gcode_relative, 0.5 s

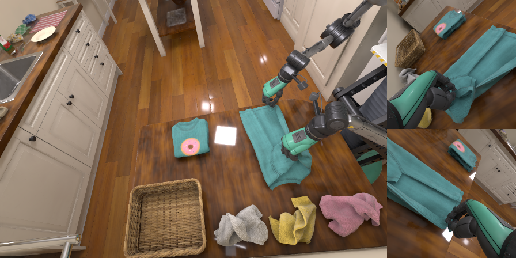R 410 -98 827, -22 -1 -98, 98 0 -22, 0, tips 13 49 121, 24 54 125, 4 59 126, -12 52 122, -28 53 110. L 421 160 865, -23 2 -97, -97 5 24, 0, tips 17 -49 120, 23 -58 126, 3 -54 124, -12 -50 122, -27 -52 109. Base. Camera 681 465 1556, 13 -56 -82, -98 7 -20

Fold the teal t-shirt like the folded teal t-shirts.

T1 G91 G1 X12.5 Y-0.6 Z-5.4 A0.2 B2.0 C0.0 S0.0
T2 G91 G1 X31.0 Y-0.6 Z-20.4 A0.0 B2.1 C-8.9 S0.0
